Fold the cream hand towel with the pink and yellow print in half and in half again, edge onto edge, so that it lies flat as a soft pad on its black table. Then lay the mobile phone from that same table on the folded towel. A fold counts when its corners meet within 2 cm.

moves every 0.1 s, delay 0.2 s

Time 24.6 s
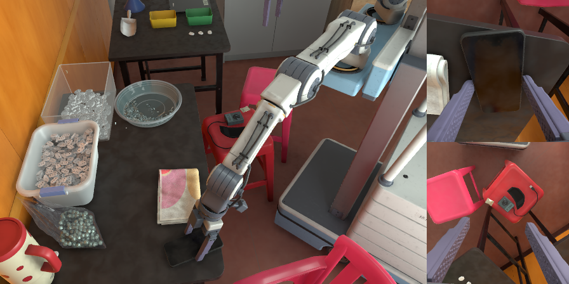C548 R556654544500600500440500420080e620555547 L489712350469594486540500408070e552622411

L500468500
L501478500
hold
L500496500
hold
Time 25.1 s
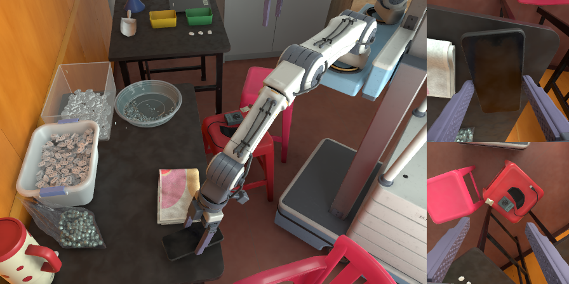C548 R557654544500600500440500420080e620555547 L489701350469594486540500408070e553614412

hold
hold
hold
L497499511500490500500
L493499521500479500500
L489498532500470500500
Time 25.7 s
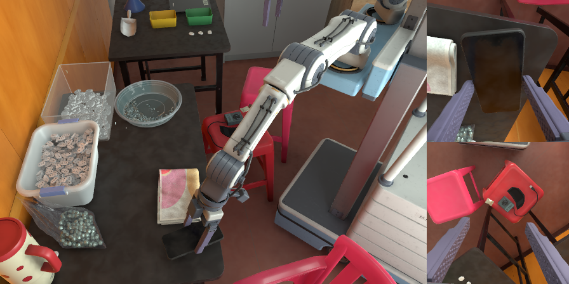C548 R556654544500600500440500420080e620555547 L489701350469594486541500409070e552613412

L488498535500466500500
L488498537500464500500
L488498537500463500500
L488498537500463500500
L489498537500463501500
